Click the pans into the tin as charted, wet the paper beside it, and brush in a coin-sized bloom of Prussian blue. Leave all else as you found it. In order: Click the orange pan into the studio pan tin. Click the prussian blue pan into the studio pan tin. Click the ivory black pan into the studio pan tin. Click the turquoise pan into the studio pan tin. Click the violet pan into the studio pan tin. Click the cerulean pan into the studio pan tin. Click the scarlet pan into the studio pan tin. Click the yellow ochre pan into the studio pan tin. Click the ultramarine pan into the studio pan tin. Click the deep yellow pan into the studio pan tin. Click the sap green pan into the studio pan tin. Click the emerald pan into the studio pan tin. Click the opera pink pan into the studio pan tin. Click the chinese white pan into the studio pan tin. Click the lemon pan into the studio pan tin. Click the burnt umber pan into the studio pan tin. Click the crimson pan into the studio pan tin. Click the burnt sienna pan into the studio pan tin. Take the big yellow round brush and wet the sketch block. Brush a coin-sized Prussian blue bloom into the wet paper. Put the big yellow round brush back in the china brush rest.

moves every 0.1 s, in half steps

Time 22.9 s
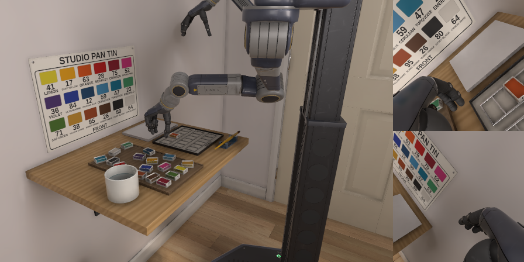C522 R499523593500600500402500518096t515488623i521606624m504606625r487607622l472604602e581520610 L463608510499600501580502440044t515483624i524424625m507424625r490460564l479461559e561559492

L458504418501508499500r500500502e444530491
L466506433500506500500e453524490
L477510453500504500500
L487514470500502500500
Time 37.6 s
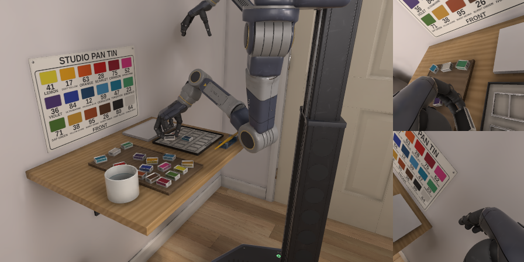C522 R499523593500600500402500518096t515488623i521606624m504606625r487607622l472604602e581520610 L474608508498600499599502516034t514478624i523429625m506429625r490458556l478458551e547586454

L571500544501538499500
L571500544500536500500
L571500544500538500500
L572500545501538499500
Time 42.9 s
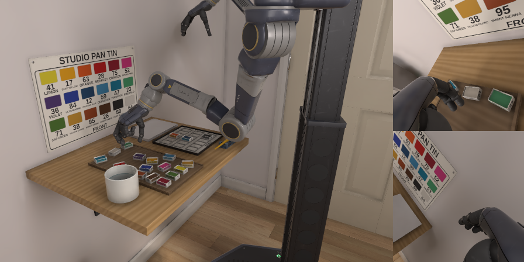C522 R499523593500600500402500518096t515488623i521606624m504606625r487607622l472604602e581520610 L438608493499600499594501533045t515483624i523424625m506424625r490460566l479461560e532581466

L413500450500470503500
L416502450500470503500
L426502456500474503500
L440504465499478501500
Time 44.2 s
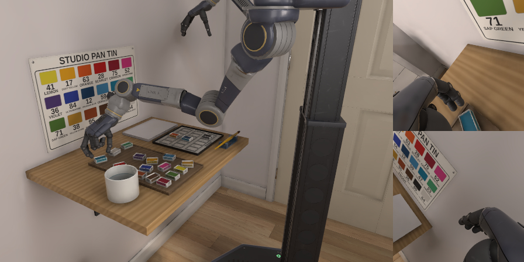C522 R499523593500600500402500518096t515488623i521606624m504606625r487607622l472604602e582520610 L415614481499600499582502557045t515483624i523424625m506424625r490460566l479461560e513572472

L501522499
L501514499
L503508497
hold
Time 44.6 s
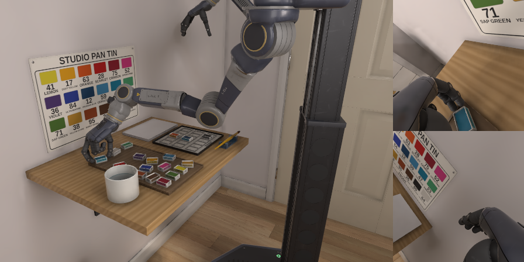C522 R499523593500600500402500518096t515488623i521606624m504606625r487607622l472604602e582520610 L415618481499600499582502557045t515483624i523424625m506424625r490460566l479461560e513572471

hold
hold
Lt500495500i500505500m500504500
hold
Lt500495500i500505500m500504500
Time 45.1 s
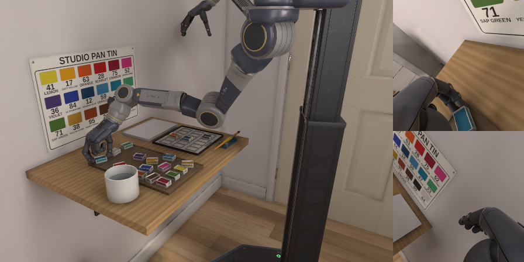C522 R499523593500600500402500518096t515488623i521606624m504606625r487607622l472604602e582520610 L415618481498600499582502557039t515480624i523427625m506426625r490460566l479461560e513572471

Lt500501500i501500500m500504500
Lt500499500i500501500m501500500
Lt501488498i499506499m500504499r500500498l500499498
Lt502476494i499511497m500508497r500500497l500500497
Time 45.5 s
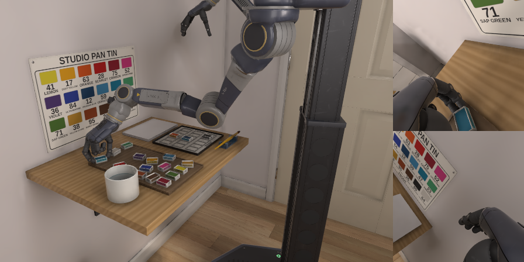C522 R499523593500600500402500518096t515488623i521606624m504606625r487607622l472604602e582520610 L415618481498600499582502557036t515479624i524428625m506428625r490460565l479461559e513572471

Lt503471492i499514497m499513496
L501494499r500500497l501500497
L501484499t502472492i498515497m499514496r500500497
L506470502i498515496l501499498e504494511
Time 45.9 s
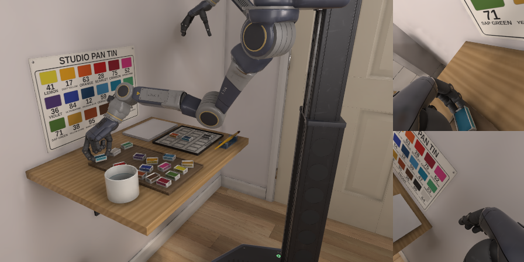C522 R499523593500600500402500518096t515488623i521606624m504606625r487607622l472604602e582520610 L415616481499600499582502557034t515478624i524429626m506429625r490460562l479461555e513572471

L515460508500504500500r500500497l500500498e512496513
L529462518500512500500
L547474528500518500500r500499497l500500498
L562484541500524500500
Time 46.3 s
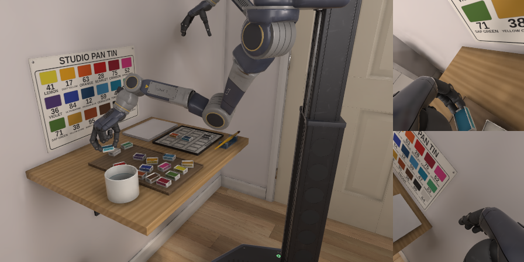C522 R499523593500600500402500518096t515488623i521606624m504606625r487607622l472604602e582520610 L423609486498600499588502548034t515478624i524429625m506429625r490460559l479460553e519574472

L577492552500530500500
L586496557500534500500r499499498l500499499
L586496560500534500500
L586498560500534500500
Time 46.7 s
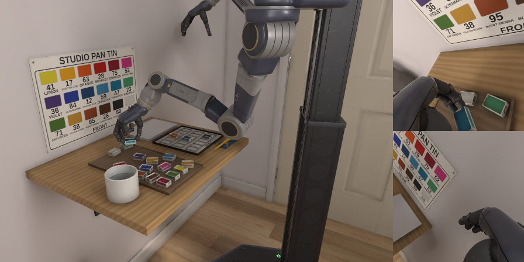C522 R499523593500600500402500518096t515488623i521606624m504606625r487607622l472604602e582520610 L441608499497600500597503525034t515478624i524429625m506429625r490459557l478459552e531580467

L584500559500534497500t503471491r500499499l500499499
L584498559500534497500
L586498560501534499500
L586500560500534500500
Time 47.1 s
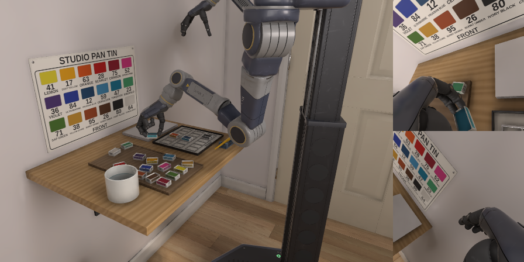C522 R499523593500600500402500518096t515488623i521606624m504606625r487607622l472604602e581520610 L460608513498600500600502499034t515478624i524429625m506429625r490458556l478459551e539584461

L587500558500534500500
L586500557501534499500
L584500559501534499500
L586502560501534499500
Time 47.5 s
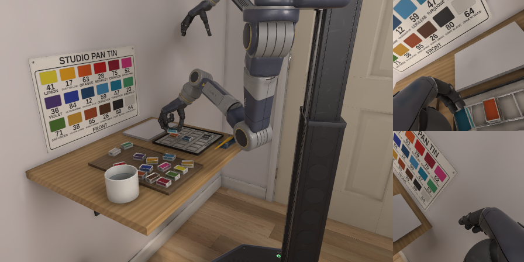C522 R499523593500600500402500518096t515488623i521606624m504606625r487607622l472604602e581520610 L478608527498600500596502473034t515478624i524429625m506429625r490458556l478459551e543586456

L586502560500532500500e517500499
L578504553500530500500
L568506547501528499500
L553514534501522499500
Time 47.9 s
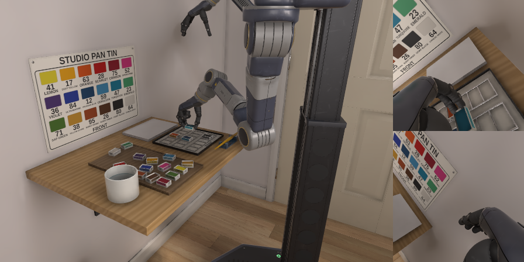C522 R499523593500600500402500518096t515488623i521606624m504606625r487607622l472604602e581520610 L494610538498600501588502453034t515478624i524429625m506429625r490458556l478459551e545586456

L534520522500514500500
L519518512
L509508502501502499500
hold
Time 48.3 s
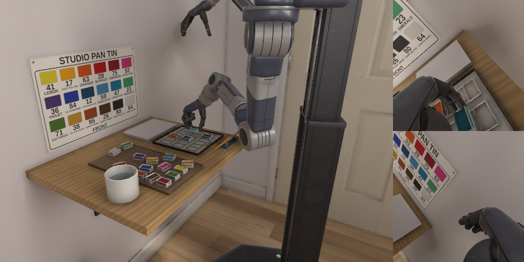C522 R499523593500600500402500518096t515488623i521606624m504606625r487607622l472604602e581520610 L498613541499600501586502448034t515478624i524429625m506429625r490458556l478459551e546586455

L500500497
hold
L500504497
L500514497
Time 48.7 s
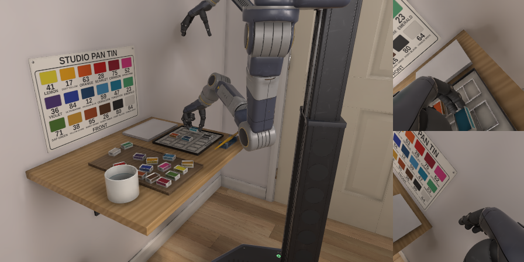C522 R499523593500600500402500518096t515488623i521606624m504606625r487607622l472604602e581520610 L498614541499600501586502449034t515478624i524429625m506429625r490458556l478459551e546586455

L500518497
L500516497
L501512499
L501512499
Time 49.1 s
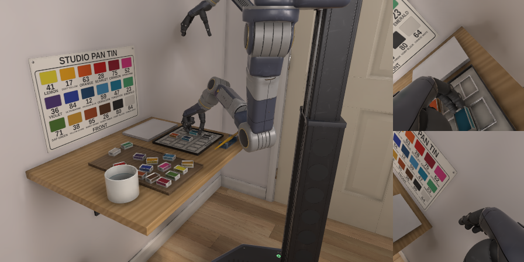C522 R499523593500600500402500518096t515488623i521606624m504606625r487607622l472604602e581520610 L497618541499600501586502449034t515478624i524429625m506429625r490458556l478459551e546586454

L501512499
L501514499
L503516497
L501520496
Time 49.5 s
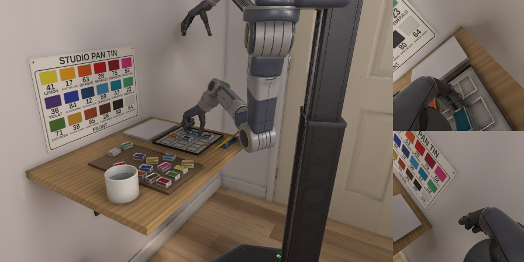C522 R500522592500600500402500518096t515488623i521606624m504606625r487607622l472604602e581520610 L497619541498600502586503449034t514478624i524430625m506429625r490458556l478459551e546586453

L501522496
L501522496497500500500
hold
hold
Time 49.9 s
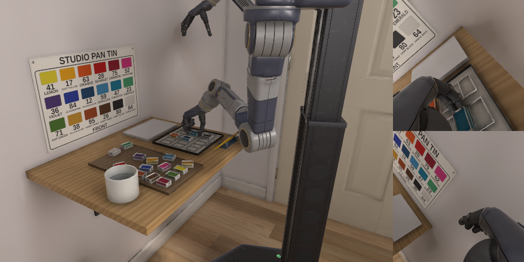C522 R500523593500600500402500518096t515488623i521606624m504606625r487607622l472604602e581520610 L497619541498600502586503449034t514479624i523430625m506430624r490458556l478459551e546586453

L501510496t502485497i499507499m500506499
L502502494t501500500i500501500m500501500
L503498497t500502500i500499500m500499500
L503496497t500503500i500498500m500498500
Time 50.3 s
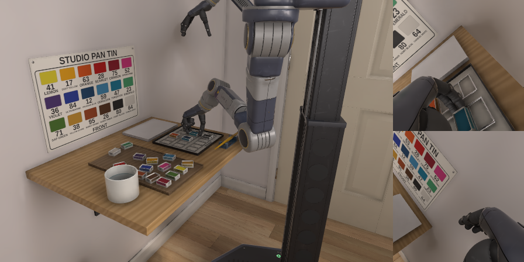C522 R499523593500600500402501518096t515488623i521606624m504606625r487607622l472604602e581520610 L497619541498600501586502449038t514481624i523428625m506428625r490458556l478459551e546587454

L504494496t500503500i500496500m500496500
L504490496
L503480497t500502500
L500470497r500500503l500500502
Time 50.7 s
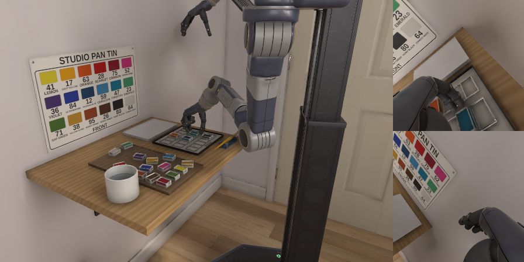C522 R499523593500600500402500518096t515488623i521606624m504606625r487607622l472604602e581520610 L498616541498600501586502449044t514484624i524425625m506425625r490458556l478459551e546586454

L494464492500498500500i500499500r500501504l500501503
L486464482t501499500r500503505l501503504
L474472466500496500500m501499500r500501506l501502505
L460482451500494500500l500500503
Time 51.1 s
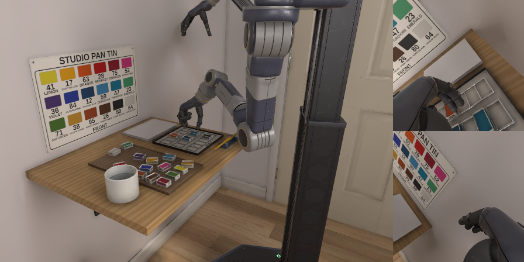C522 R499523593500600500402500518096t515488623i521606624m504606625r487607622l472604602e581520610 L494610537498600501587502450044t515483624i524424625m506424625r490460562l479461556e545586454

L448490438500492500500r500499503l500500503
L440494429500490500500r500500502
L437496426500490500500
L437498426500490500500r500500501l501500501
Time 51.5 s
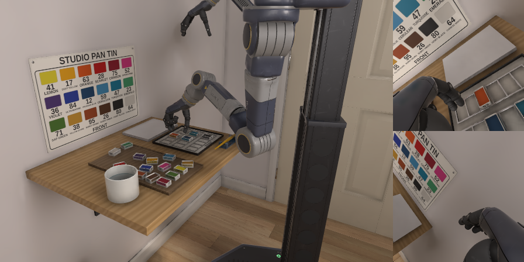C522 R499523593500600500402500518096t515488623i521606624m504606625r487607622l472604602e581520610 L480608520499600501590502457044t515483624i524424625m507424625r490460565l478461559e544588448

L437500426500490500500r500500501
L437500426500490500500
L437500426500490500500
L437500426501492501500
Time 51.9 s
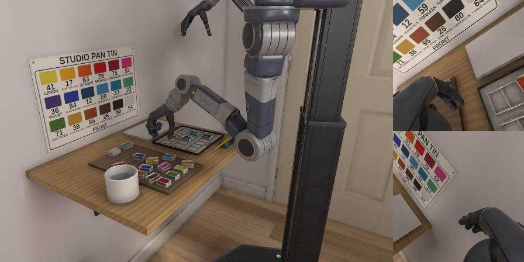C522 R499523593500600500402500518096t515488623i521606624m504606625r487607622l472604602e581520610 L467608507499600501593501463044t515483624i524424625m507424625r490460566l479461559e543588445

L437500426500492503500e500498506
L439502427499490501500e497498513
L446504437500490500500
L455506445500492500500
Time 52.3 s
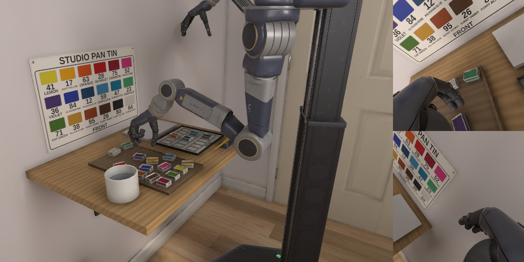C522 R499523593500600500402500518096t515488623i521606624m504606625r487607622l472604602e582520610 L453609490499600501595502470044t515483624i524424625m507424625r490460566l479461559e542588446

L469510462
L481514476500496500500
L493508486
L500502494
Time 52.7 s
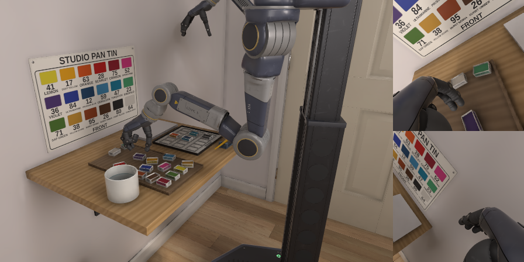C522 R499523593500600500402500518096t515488623i521606624m504606625r487607622l472604602e582520610 L449611486499600501596501472044t515483624i524424625m507424625r490460566l479461559e541588447

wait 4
L503500500
hold
hold
hold
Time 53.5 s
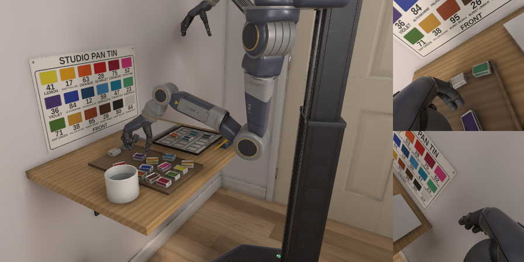C522 R499523593500600500402500518096t515488623i521606624m504606625r487607622l472604602e582520610 L449611486499600501596501472044t515483624i524424625m507424625r490460566l479461559e541588447

L501514499
L501526499
L503528497
L503522497
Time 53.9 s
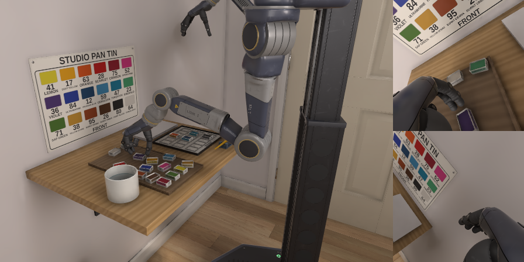C522 R499523593500600500402500518096t515488623i521606624m504606625r487607622l472604602e582520610 L449616486499600501596501472044t515483624i524424625m507424625r490460566l479461559e542588445

L501516499
L501508499
hold
hold
